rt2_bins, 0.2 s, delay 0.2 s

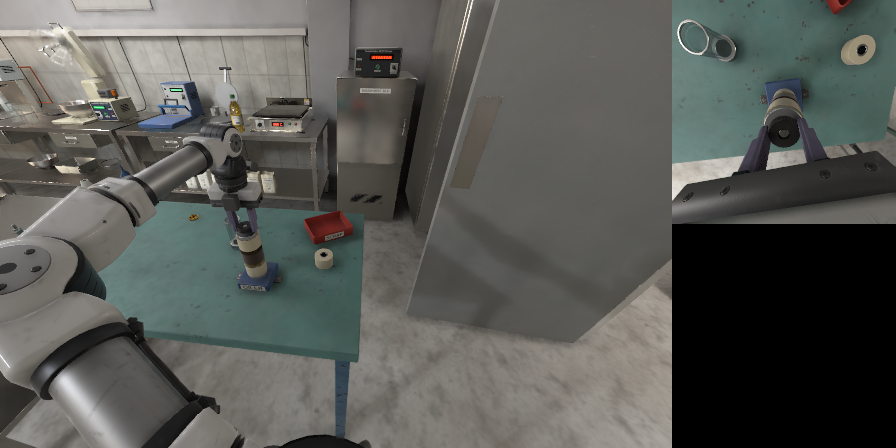R 795 151 206, 1 1 -100, -18 -98 -1, 38. Base. Camera 256 -13 593, 79 -12 -60, -14 -99 0

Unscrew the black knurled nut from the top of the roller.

0 128 128 128 128 128 207 255 128 128 128
